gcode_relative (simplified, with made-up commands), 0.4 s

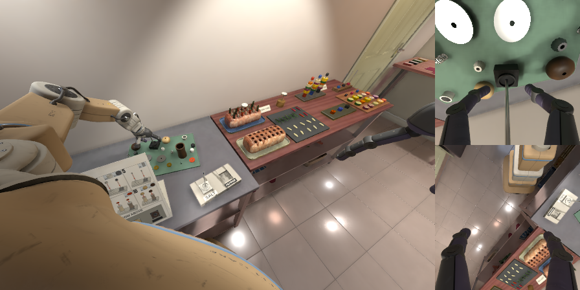R 375 -165 438, 0 0 -100, 0 100 0, 126, tips 0 -74 146, 0 74 147. L 395 663 64, 33 18 -93, -48 88 1, 61, tips 0 39 146, 0 -39 146. Base. Head 30 48. Camera 84 42 677, 58 33 -75, 50 -87 0

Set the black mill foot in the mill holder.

T2 G91 G1 X-0.5 Y-1.5 Z-10.6 A-0.4 B-0.1 C-2.3 S61.4
